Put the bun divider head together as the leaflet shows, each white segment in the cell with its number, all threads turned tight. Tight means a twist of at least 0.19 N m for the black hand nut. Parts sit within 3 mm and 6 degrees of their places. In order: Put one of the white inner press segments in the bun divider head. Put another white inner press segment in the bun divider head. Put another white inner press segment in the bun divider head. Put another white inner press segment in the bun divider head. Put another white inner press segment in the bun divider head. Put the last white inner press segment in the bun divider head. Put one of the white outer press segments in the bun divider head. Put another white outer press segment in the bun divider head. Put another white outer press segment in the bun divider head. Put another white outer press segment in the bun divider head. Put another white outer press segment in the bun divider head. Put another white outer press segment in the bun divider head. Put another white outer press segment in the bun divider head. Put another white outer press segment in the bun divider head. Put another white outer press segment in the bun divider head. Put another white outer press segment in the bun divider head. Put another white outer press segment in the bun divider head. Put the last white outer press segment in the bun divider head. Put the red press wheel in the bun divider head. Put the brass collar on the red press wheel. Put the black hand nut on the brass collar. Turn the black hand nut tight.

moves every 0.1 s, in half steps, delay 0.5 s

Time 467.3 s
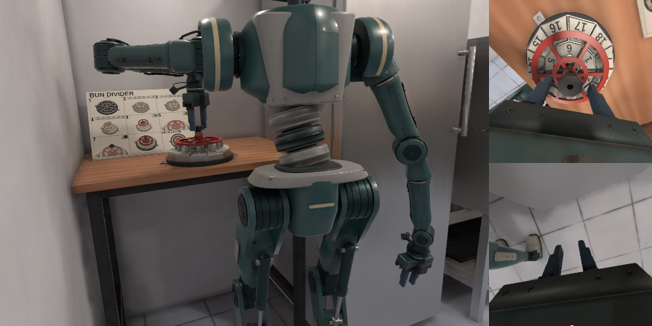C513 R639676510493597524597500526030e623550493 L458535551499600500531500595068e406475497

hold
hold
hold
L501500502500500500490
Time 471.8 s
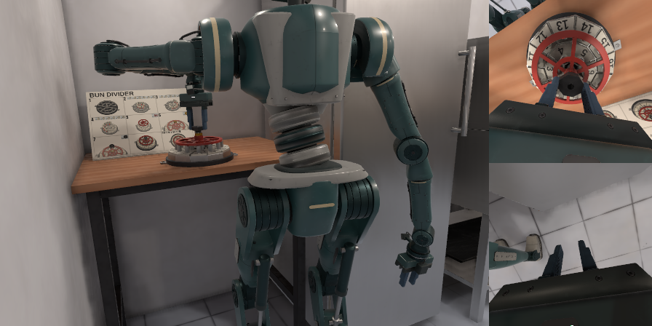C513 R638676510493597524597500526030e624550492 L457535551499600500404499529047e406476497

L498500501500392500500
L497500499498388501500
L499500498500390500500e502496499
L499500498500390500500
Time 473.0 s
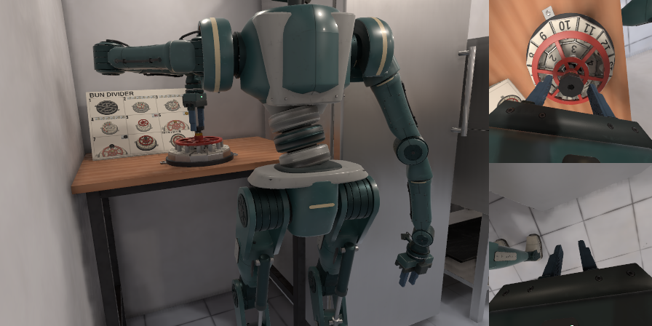C513 R638676510493597524597500526030e624550492 L457535551499600500486500401068e406476496

L502500499500390500500
L502500499500388500500
L502500499500388500500
L502500499498390501500e501494502
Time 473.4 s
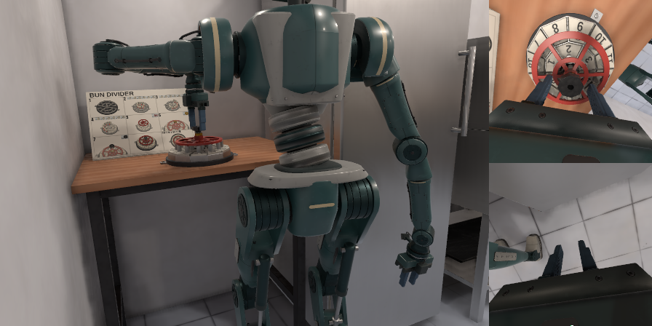C513 R638676510493597524597500526030e624550493 L457535551499600500565500424068e406476496

L503500501498390501500
L503500501500388500500
L500500500500386500500
L501500502500388500500e501496502
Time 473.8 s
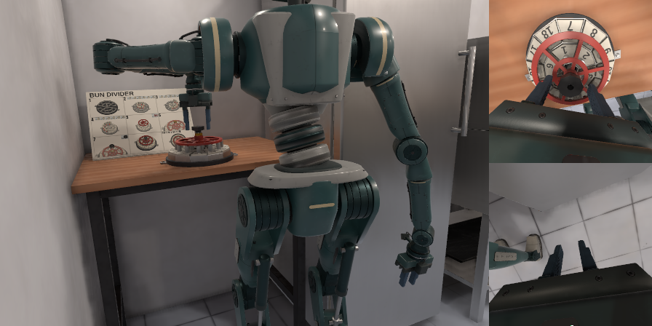C513 R638676510493597524597500526030e624550492 L457535551499600500599501488068e406476496

L501500502500390500500
L501500502500390500492
L498500501498390501500
L499500503498396501472e501496504
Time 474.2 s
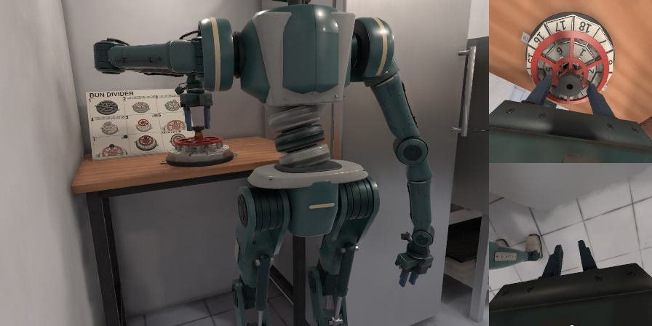C513 R638676510493597524597500526030e624550492 L458535551499600500567501574068e406475497

Re506498498 L501500502500436500500
hold
hold
hold
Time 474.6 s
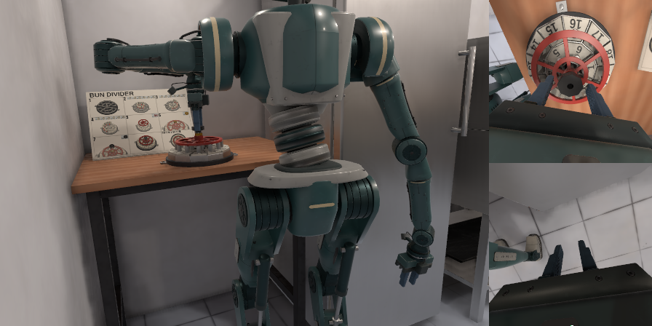C513 R638676510493597524597500526030e623550493 L458535551499600500489500599060e406475497

hold
L500500500500546500490
L500500500500594500500
L500500500502610499500e503498501
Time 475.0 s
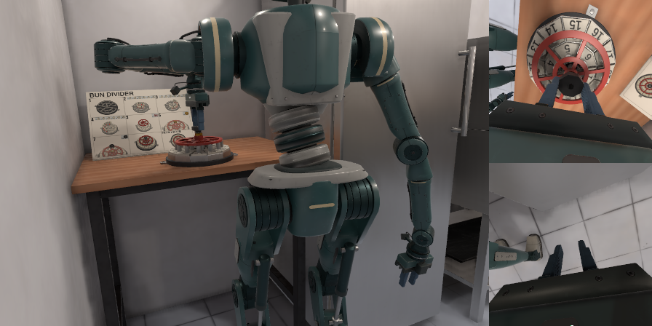C513 R638676510493597524597500526030e624550492 L458535551499600499452500588042e406475497

L500500500502612499500
L500500500502612499500
L500500500502612499500
L498500501502612499500e499498498
Re498500501 L499500503499610498500
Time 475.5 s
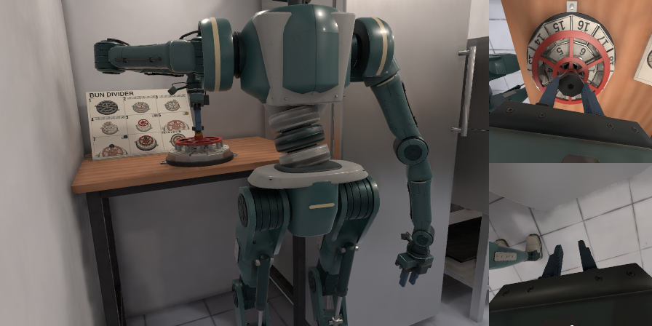C513 R638676510493597524597500526030e624550492 L458535551499600499495501600042e406475497

L499500503499612498500
L499500503501612497500
L499500503501612497500
L499500503499612498500e500496500
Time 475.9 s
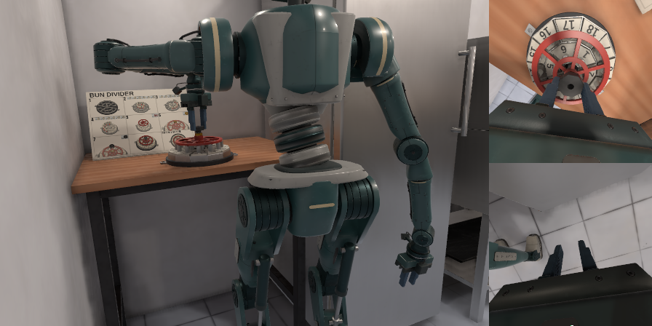C513 R638676510493597524597500526030e624550492 L457535550499600499571501570042e406475497

L499500504499610498500
L501500504499614498500
L501500504499614498500
L501500504499610498500
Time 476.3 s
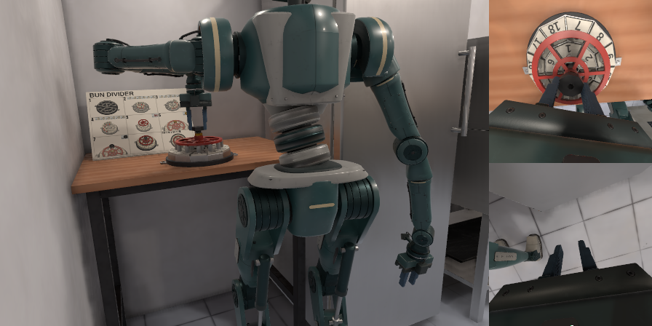C513 R638676510493597524597500526030e624550492 L457535550498600500600502493042e406476497

L501500504499610498500e503496501
L503500503497610499500
L503500503497612499500
L503500503497612499500
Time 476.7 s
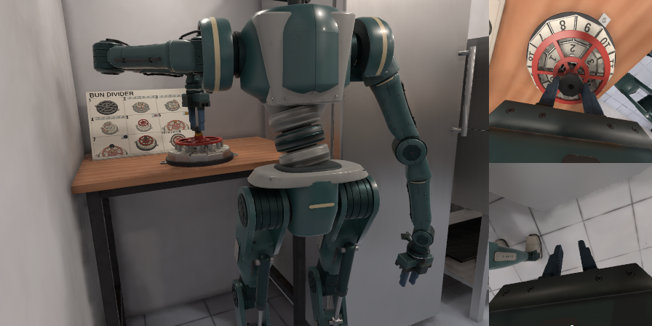C513 R638676510493597524597500526030e623550493 L457535550498600500561501420042e406476496

L503500503498612501500e502496506
L503500501498612501500
L503500501498612501500
L503500501498612501500
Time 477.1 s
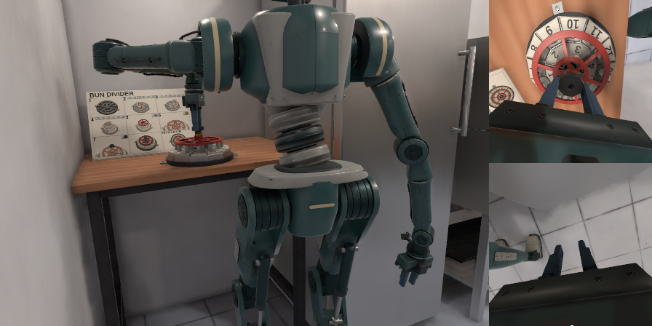C513 R638676510493597524597500526030e624550492 L456535551499600500482500402042e406476496

L503500501500610500500
L503500501500604500500e501496504
L502500499500564500500
hold
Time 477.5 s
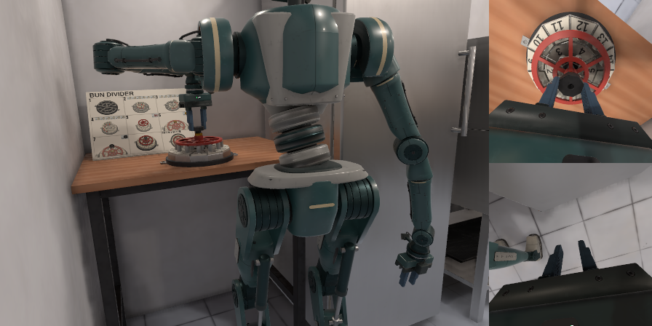C513 R638676510493597524597500526030e624550492 L457535551499600500414499449042e406476496

L500500500500504500500
hold
hold
L500500500500500500513
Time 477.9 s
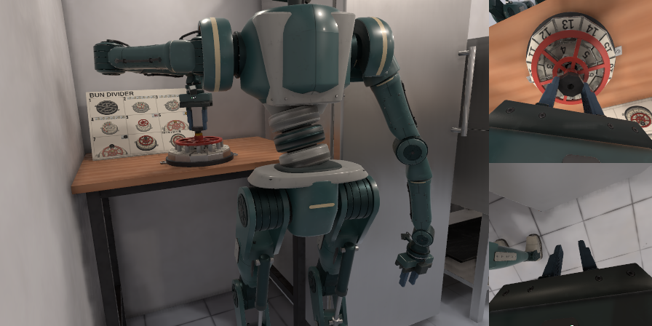C513 R638676510493597524597500526030e624550493 L457536551499600500403499524042e406476497

hold
hold
hold
L500500500500492500513
